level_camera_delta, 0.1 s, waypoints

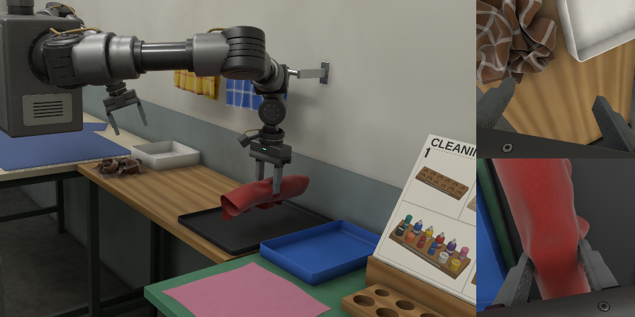R 105 472 1410, 0 100 0, -69 0 73, 51. L -347 436 1869, 36 93 -5, 93 -35 12, 90. Base. Camera 598, 1 27 96, 100 -5 0

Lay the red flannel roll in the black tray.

R519509482500508499494 L500499499500500501500 B501500500
